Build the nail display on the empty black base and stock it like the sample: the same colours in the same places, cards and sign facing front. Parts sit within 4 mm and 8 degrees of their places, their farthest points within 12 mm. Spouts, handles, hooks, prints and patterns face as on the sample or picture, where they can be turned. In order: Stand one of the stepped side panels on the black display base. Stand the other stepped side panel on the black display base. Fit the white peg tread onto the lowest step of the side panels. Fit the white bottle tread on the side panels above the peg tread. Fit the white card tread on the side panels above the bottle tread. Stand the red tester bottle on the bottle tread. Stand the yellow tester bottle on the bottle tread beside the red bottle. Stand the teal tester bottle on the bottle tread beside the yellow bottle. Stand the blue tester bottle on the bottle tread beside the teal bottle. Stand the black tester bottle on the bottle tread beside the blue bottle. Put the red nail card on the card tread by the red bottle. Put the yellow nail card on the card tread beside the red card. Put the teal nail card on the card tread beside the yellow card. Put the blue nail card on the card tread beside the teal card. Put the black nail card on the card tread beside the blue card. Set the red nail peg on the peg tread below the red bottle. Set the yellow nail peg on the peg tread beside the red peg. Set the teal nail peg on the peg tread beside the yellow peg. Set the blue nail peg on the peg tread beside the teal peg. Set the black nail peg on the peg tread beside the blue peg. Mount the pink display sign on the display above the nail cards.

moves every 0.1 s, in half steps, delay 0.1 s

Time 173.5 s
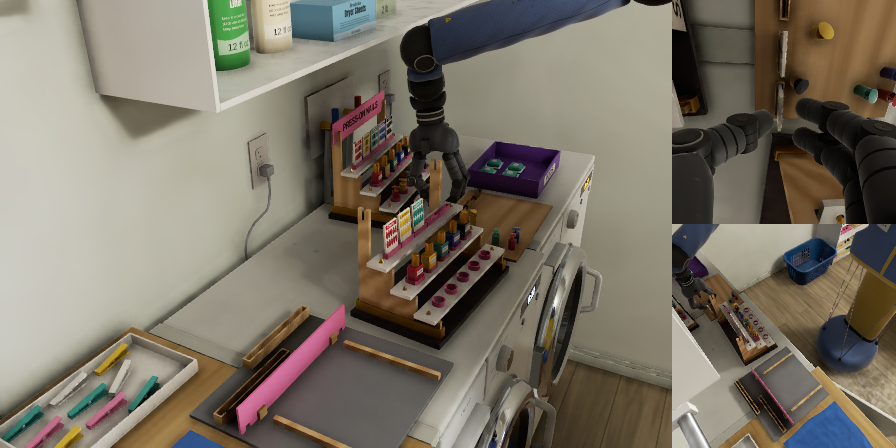C527 R555653576513599491585484450019t500479676i515520678m485520678e639531539

R501518496
R501520496
R501520496
R501518496t500503500i500495500m500496500
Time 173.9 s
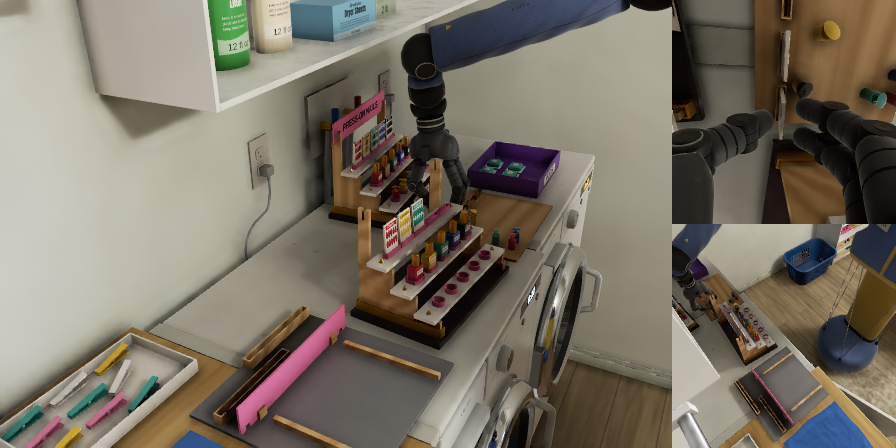C527 R555658576513599491585484450019t500479676i515520678m485520678e639533539

R501510496t500504500m500495500
Ri500495500m500495500
R501498498t500504501i500494500m500495500
R501498496t500504501i500495500m500495500
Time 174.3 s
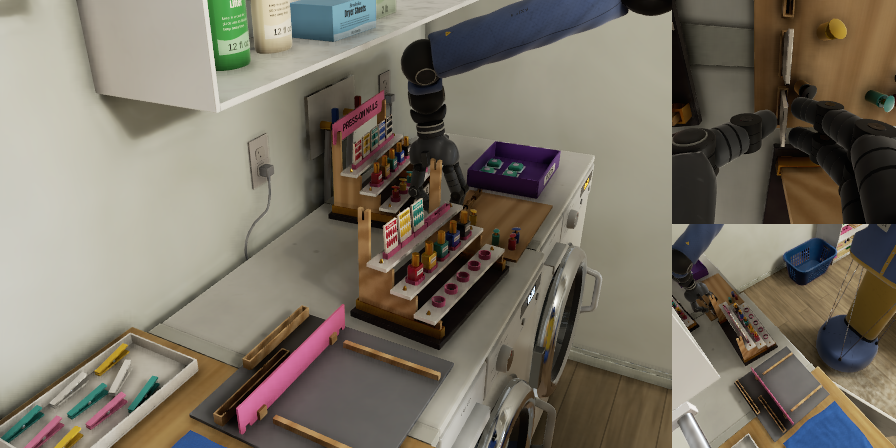C527 R555660577513599491585484450009t500483676i515514678m485515678e639535539

R501500496t500504500i500494500m500495500
Rt500506500i500494500m500495500
Rt500506500m500495500
Rt500502499i500499499m500499499
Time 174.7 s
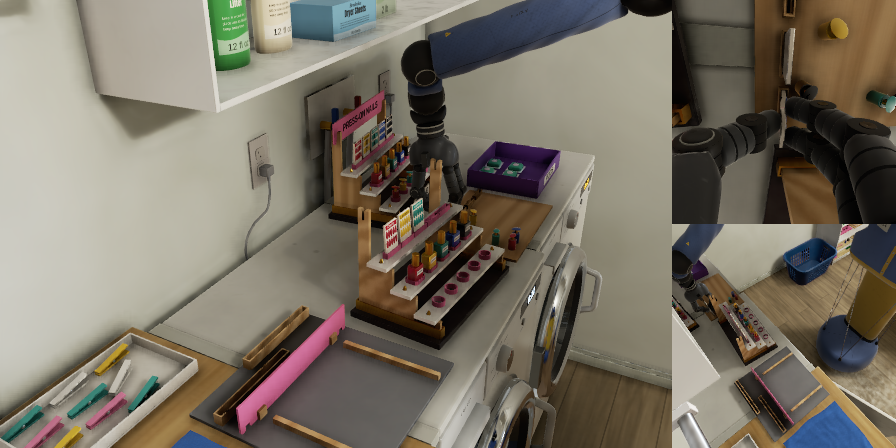C527 R555661576513599491585484450000t500488677i515509679m485510679e638535539

Ri500499499m500499499
hold
Ri500498499
R501492496
